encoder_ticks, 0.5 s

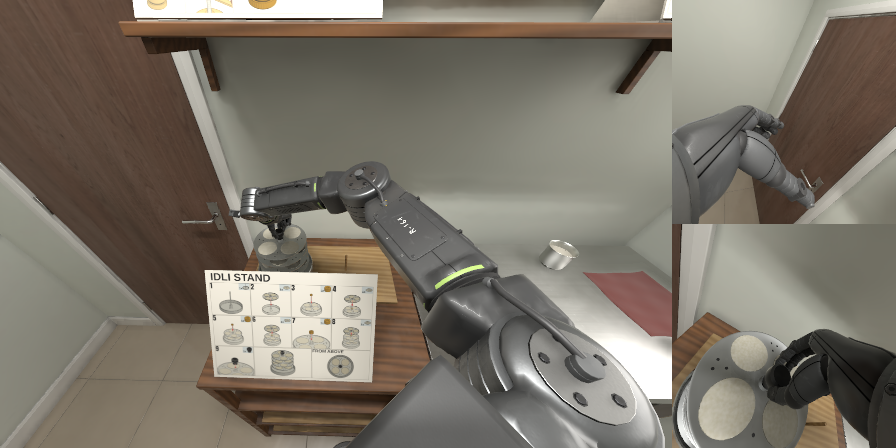R joints 92 21 -115 62 65 -72 100, 677 -210 1109, -1 1 -100, 66 -75 -1, 26, tips 12 20 104, 20 59 106, 5 58 105, -8 33 49, -18 33 44. L joints 134 56 -94 130 59 -81 153, 497 149 1523, 73 -56 -39, -62 -78 -3, 81, tips 13 10 103, 18 -89 104, 3 -89 105, -11 -90 102, -24 -88 86. Torso joints 925. Base. Head -35 40. Camera 124 -48 1605, 62 -44 -65, -58 -82 0
3095,2287,738,2755,2786,1234,3186,26,12,20,104,20,59,106,5,58,105,-8,33,49,-18,33,44,3572,2683,975,3532,2714,1127,3783,81,13,10,103,18,-89,104,3,-89,105,-11,-90,102,-24,-88,86,925,0,0,2048,1647,2505

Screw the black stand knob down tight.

3131,2409,698,2881,2788,1524,2822,35,12,15,105,21,63,106,5,63,105,-8,33,50,-18,33,45,3571,2684,975,3534,2712,1128,3784,81,13,10,103,18,-89,104,3,-89,105,-11,-90,102,-24,-88,86,926,0,0,2048,1647,2505
